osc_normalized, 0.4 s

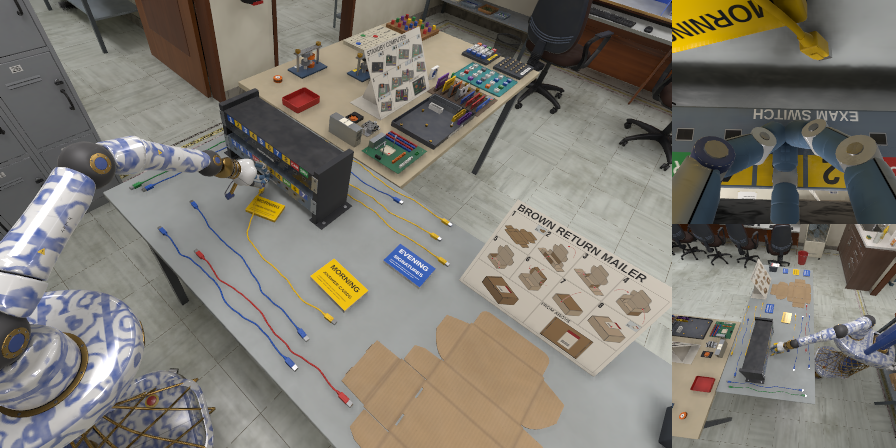R 675 453 84, 70 24 -67, 2 94 35, 0, tips 0 -7 148, 8 4 147, -6 4 148. Base. Camera 411 -432 944, 35 54 -77, 88 -46 8

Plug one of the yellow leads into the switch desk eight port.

[0.023, 0.011, -0.002, 0.000, 0.000, 0.000, 1.00, 0.000, 0.007, -0.005, -0.011, -0.003, -0.005, 0.006, -0.006, -0.006, 0.000, 0.000, 0.000]
